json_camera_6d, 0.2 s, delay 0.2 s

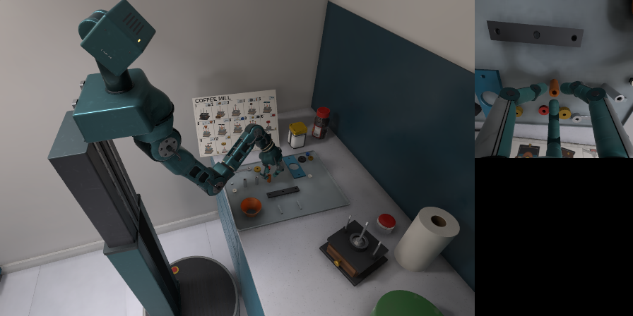R 146 72 1285, 4 73 68, -98 -11 17, 26, tips 0 -22 152, 19 11 152, -18 11 152. Base. Camera 991, -4 -73 -68
{"arm": {"position": [0.146, 0.072, 1.285], "rotation": [-0.199, 0.674, -0.712, -0.979, -0.107, 0.173], "gripper": 0.026, "thumb": [0.000, -0.022, 0.152], "index": [0.019, 0.011, 0.152], "middle": [-0.018, 0.011, 0.152]}, "base": [0.000, 0.000, 0.000]}

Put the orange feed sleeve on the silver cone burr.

{"arm": {"position": [0.147, 0.079, 1.292], "rotation": [-0.199, 0.674, -0.711, -0.979, -0.106, 0.173], "gripper": 0.026, "thumb": [0.000, -0.021, 0.152], "index": [0.019, 0.011, 0.152], "middle": [-0.019, 0.010, 0.152]}, "base": [0.000, 0.000, 0.000]}
